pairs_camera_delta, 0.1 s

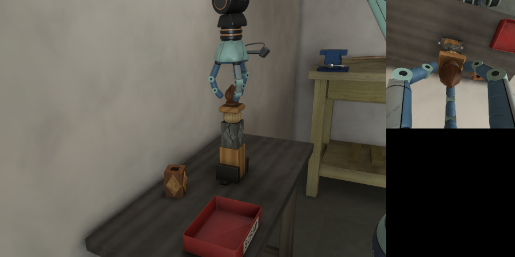R 111 -100 905, 5 94 33, -74 26 -62, 51, tips 0 -34 146, 29 17 147, -29 16 147. Camera 469, -5 -94 -33

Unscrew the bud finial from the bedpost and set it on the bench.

position x=+0 y=+1 z=+0 rotation rx=+1.2 ry=+25.0 rz=+8.7 grip=-1 thumb thumb_x=+0 thumb_y=+1 thumb_z=+0 index index_x=+0 index_y=+0 index_z=+0 middle middle_x=+0 middle_y=+0 middle_z=+0
